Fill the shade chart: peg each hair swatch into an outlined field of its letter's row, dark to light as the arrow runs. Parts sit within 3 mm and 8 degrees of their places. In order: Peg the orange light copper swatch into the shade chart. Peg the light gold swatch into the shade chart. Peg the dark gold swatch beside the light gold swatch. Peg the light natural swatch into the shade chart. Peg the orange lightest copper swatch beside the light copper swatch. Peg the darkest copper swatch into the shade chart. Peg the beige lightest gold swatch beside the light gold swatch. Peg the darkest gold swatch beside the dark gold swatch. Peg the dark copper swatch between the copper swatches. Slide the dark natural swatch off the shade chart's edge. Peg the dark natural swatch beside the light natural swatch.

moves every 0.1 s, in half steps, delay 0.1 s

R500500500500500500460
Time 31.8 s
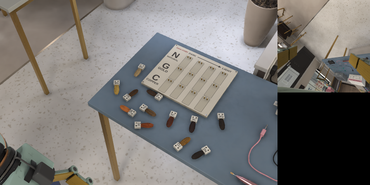C552 R471679296564573475494537593176e368516354

R501502504500496500460
R502506513501490503460
R504512525502484505460
R507516534502476505460
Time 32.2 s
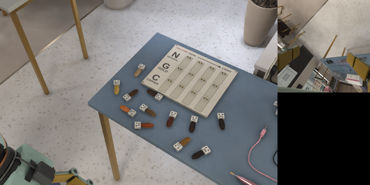C552 R471680297564574478489536593156e368516354

R508520543502470505460
R507522551504466508460
R507524556503462510460
R508526558503460510460
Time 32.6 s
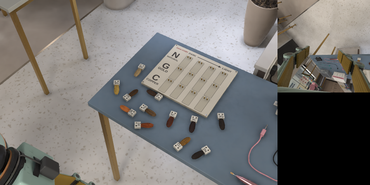C552 R473684308563578494465534587091e371518351

R507528558503458510460
R508528560502458511463
R508526558502458511500
R508528558502460511500
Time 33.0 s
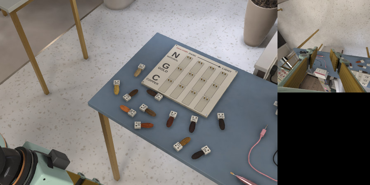C552 R474690320555582511439531573040e377520349

R508528558501460509500
R508526560499460508500
R508524558498460510500
R508526558498460510500
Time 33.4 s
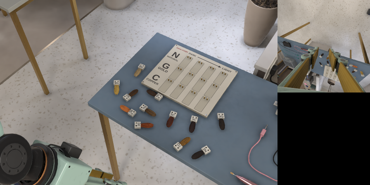C552 R476695331546586523422527556040e383523348

R509526557497460509500
R507526558497460508500
R508524558495462507500
R507526558495462507500
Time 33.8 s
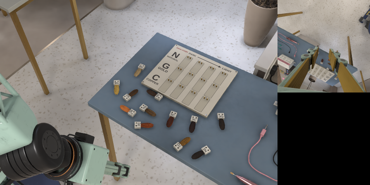C552 R477700343533589531408523530040e392526349

R508526558493462506500
R509526557493462506500
R508524558493462506500
R508524558493462506500
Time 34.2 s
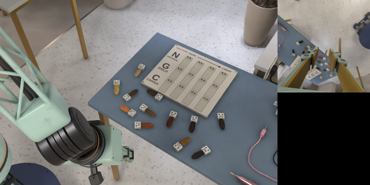C552 R479705355519592534402519503040e401529353

R507526556492462504500
R507524556492462504500
R507526556490462503500
R509524557491462501500
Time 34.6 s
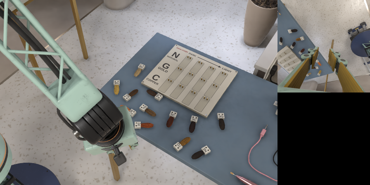C552 R480711367507595531405515474040e410533359

R508524558491464501500
R507526558491464501500
R508526558492462499500
R509524557492462499500
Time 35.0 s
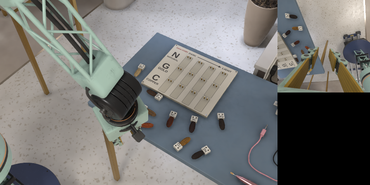C552 R482716379498597525415511448040e417537368

R509524557492464499500
R508526558491464497500
R507524556491464495500
R507524556491464495500
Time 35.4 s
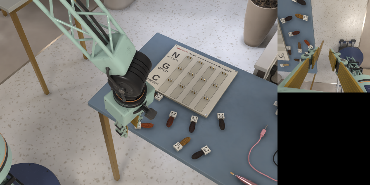C552 R484721390493598517432508427040e424540379

R509526557493464495500
R509526557493464495500
R509524557494462493500
R508524558494464493500
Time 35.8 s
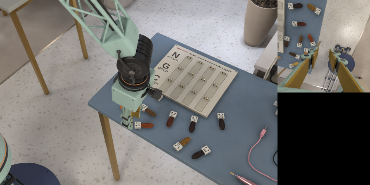C552 R486727402492599509454505411040e428543390

R507526558495464492500
R509526557495464492500
R506522553495466492500
R508520548496470492500
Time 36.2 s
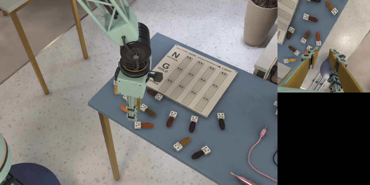C552 R488732414495600503479502402040e431546401

R505518540498474493500
R504514529500480494500
R503508522499486496500
R503504514499492497500
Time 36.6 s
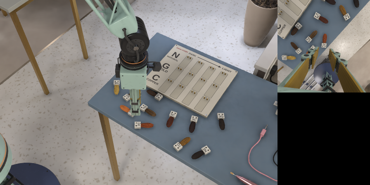C552 R488735422499600500497500400040e432548409

R504502508501496498500
R501502503
hold
hold
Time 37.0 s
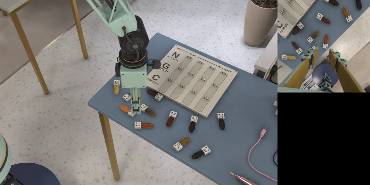C552 R489736423500600500500500400040e432549410

hold
R501512498
R501530496
R500550494
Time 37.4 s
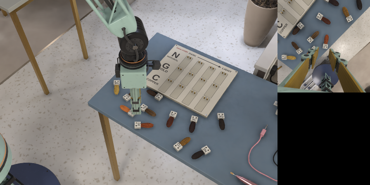C552 R489737423500600500500500400040e432549410

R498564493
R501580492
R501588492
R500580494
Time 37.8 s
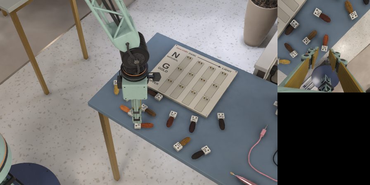C552 R489752421499600500500500400040e441558411

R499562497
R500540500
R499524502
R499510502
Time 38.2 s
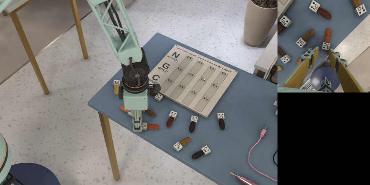C552 R489764421499600500500500400040e450568412

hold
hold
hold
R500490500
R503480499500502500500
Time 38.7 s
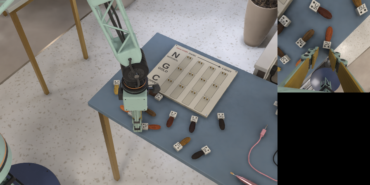C552 R489765421500600500500500400040e451569413

R517474495500504500500
R531478492500506500500
R537490492500506500500
R532504493500506500500
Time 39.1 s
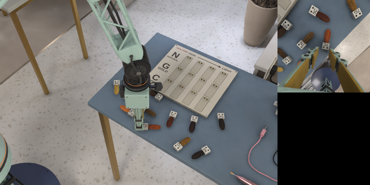C552 R493760420500600500497500400040e449566411

R521516495
R508522496
R500518500
R500516500
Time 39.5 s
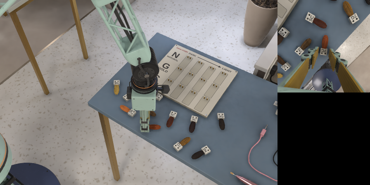C552 R496762419500600500494500400040e452569410

hold
hold
R500500500
hold
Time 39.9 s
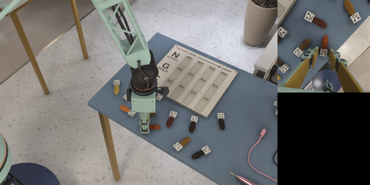C552 R496765419500600500495500400040e453571411

R500500500500500500460
hold
hold
hold
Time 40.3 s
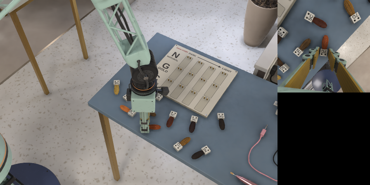C552 R496764419500600500495500400028e453571411

hold
hold
R500498500
R500488500
R502476501500502500500
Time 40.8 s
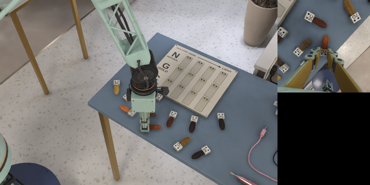C552 R496764419500600500495500400024e453570411

R510464508500512500500
R520462516499524502500
R533464527499538502500
R546468536499552502500
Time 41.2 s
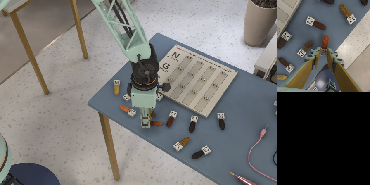C552 R498758421501600500486500401024e449566411

R558478545500564500500
R565488549500574500500
R568496553501578498500
R568498553501578496500
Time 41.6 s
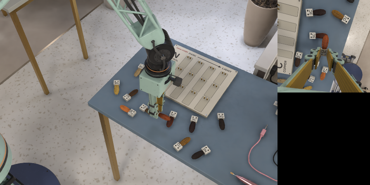C552 R509753429499600499444499417024e450568416

R567500555501578496500
R570500553501580496500
R568502553501580496500
R568502553501580496500
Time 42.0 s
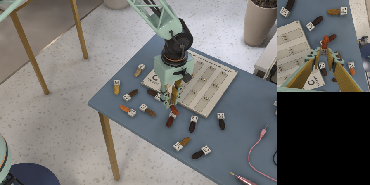C552 R524752440498600499408498461024e454576422

R566504552501578496500
R568506553501578496500
R561508548501570496500
R553508543501560496500
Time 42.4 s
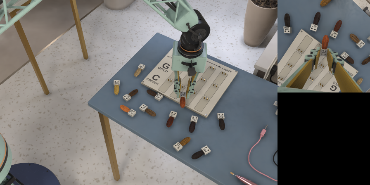C552 R538753451498600499401498517024e459585427

R541508532502548494500
R532508524501538496500
R520508516501526496500
R514504509501516496500
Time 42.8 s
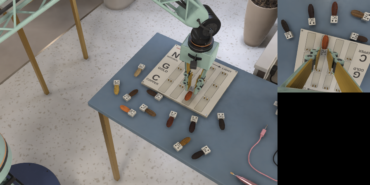C552 R547754458499600500414499552024e463593431

R505502504
hold
hold
R497510497
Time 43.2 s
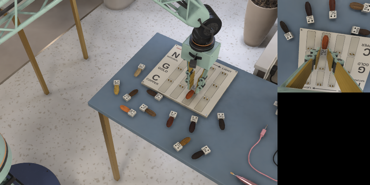C552 R549755460500600500418500558024e463594432

R493518495
R495520496
R496516499
R500514500
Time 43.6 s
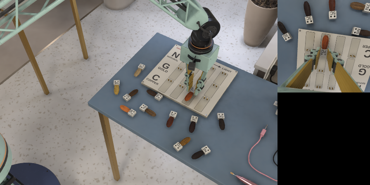C552 R548758459500600500418500558024e464595431

R500516500
R502514501
R500514500
R500510500
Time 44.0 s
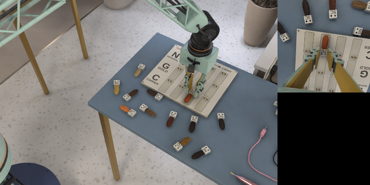C552 R548761459500600500418500558024e464597432

hold
hold
R500506500500500500515
hold
hold
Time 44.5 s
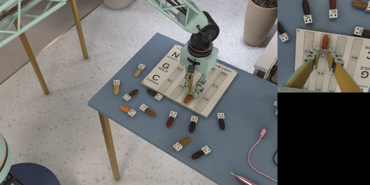C552 R548761459500600500418500558024e465598432

hold
hold
R500500500
R500494500
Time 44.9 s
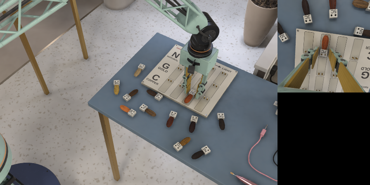C552 R548762459500600500418500558040e465598432

R500484500
R497474490500502500500
R493468474500504500500
R486468450500506500500
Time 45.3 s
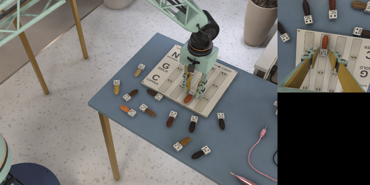C552 R547759458500600500418500558040e464596431

R477470430500508500500
R471476411502512501500
R465484393499514502500
R463492380499514504500
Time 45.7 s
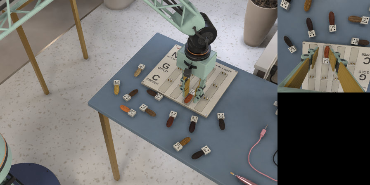C552 R543753445501600500422501563040e461586423

R461496379499516504500
R462500377499516502500
R461502379499516502500
R465508387497514503500
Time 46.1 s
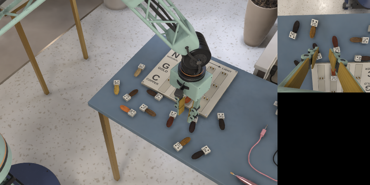C552 R535752420501600501430500571040e459578408

R469514404497512503500
R476524427497508503500
R483532447497506503500
R490538469497504501500
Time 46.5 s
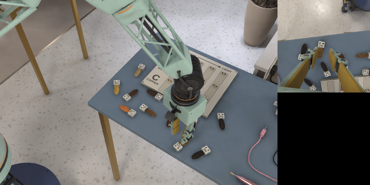C552 R529755400501600501436500577040e458576395

R496540488497502501500
R499532497
R501522503
R500512500
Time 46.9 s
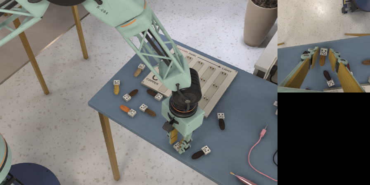C552 R527763396500600501438499578040e462580392

hold
hold
hold
R499500502500500500460
hold
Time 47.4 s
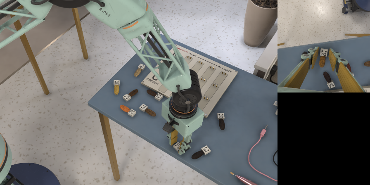C552 R527764396500600500437500578040e462581393

hold
hold
hold
hold
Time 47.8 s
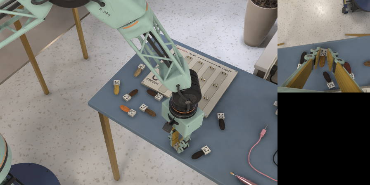C552 R527764396500600500437500578024e462581393

R500498500
R500488500
R500476500500498500500
R504464508500490500500
R508460520500478500500
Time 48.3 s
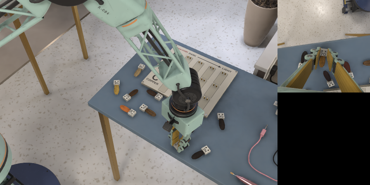C552 R527762396500600500437500578024e461580393

R514462533499462502500
R516468542499450502500
R522478551500438500500
R525486560500428500500
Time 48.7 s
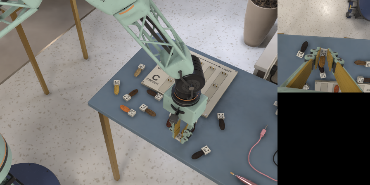C552 R530754402500600500420500560024e458576397

R528494563500424500500
R525498565500424500500
R526500563503426499500
R526500563503426499500
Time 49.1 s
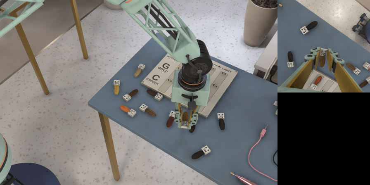C552 R536752416499600499400499504024e460579407

R526502563503424499500
R525500565503424499500
R525502565503424499500
R526500563501424498500
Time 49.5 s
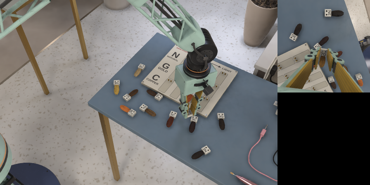C552 R541752429499600499413499451024e461584415

R526500563501424498500
R526500563501426498500
R525502565503426499500
R526502563503424499500
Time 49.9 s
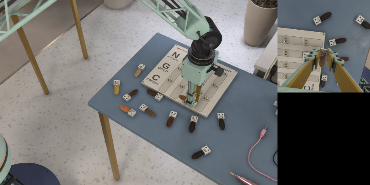C552 R546752441499600499446499416024e462587421

R524498562503424499500
R525502565503424499500
R526502563501426498500
R526500563501424498500
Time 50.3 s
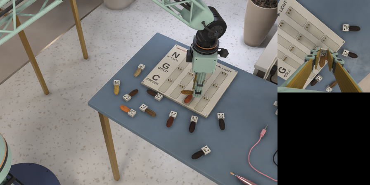C552 R551752454499600499498499400024e464594428

R525502565503424499500
R526504563503426499500
R524508558503434499500
R520510550501442498500
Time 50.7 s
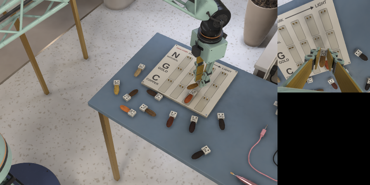C552 R556752467499600499551500414024e465601436

R516508538501454496500
R513510528503464497500
R508506520503476499500
R506502513503486499500
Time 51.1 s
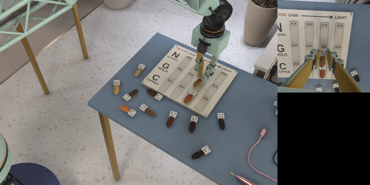C552 R560754476500600499578500437024e466607440

R502502505
hold
hold
hold
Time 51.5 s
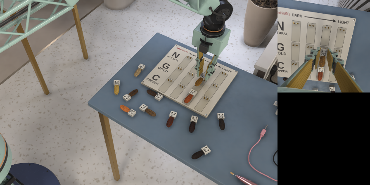C552 R560755477500600500582500442024e467608441

R500508500
R500516500
R500518500
R500516500
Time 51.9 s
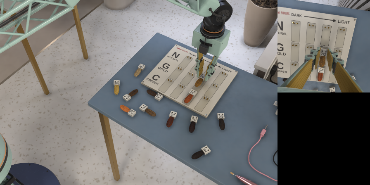C552 R560756477500600500581500442024e467609441

R500514500
R500514500
R498514499
R500514500
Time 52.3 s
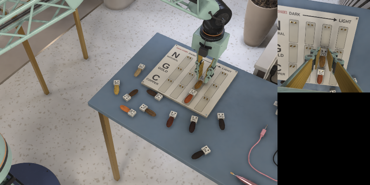C552 R560760477500600500581500442024e468611441

R500512500
hold
hold
R500504500500498500515
